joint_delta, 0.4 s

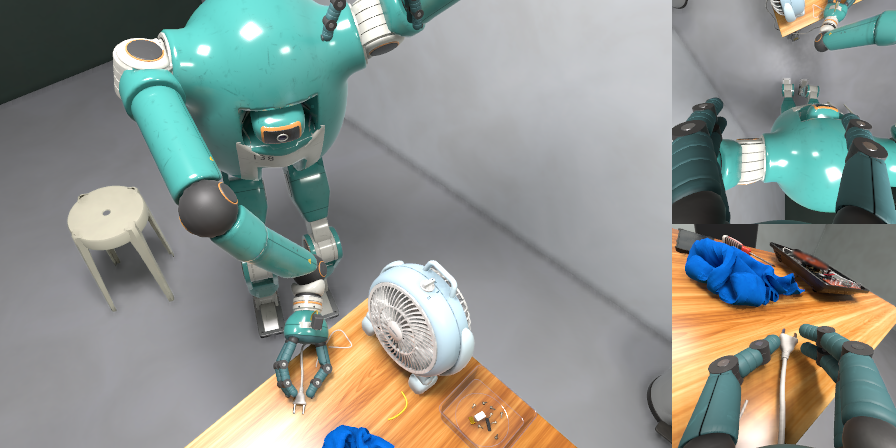R joints 109 15 -132 86 28 -90 -140, 602 -89 707, 90 -31 -31, -19 -91 36, 21, tips 0 -13 146, 12 24 147, -12 26 147. L joints 164 73 -75 109 -33 111 -5, 269 142 1230, 0 0 -100, 0 -100 0, 126, tips 0 75 145, 12 -74 147, -12 -74 147. Torso joints 397. Camera 954 -140 1624, -61 20 -77, 31 95 0

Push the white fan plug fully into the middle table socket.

R482513516486475503483501t500500500i500500500m500500500 L501499500499501501501500
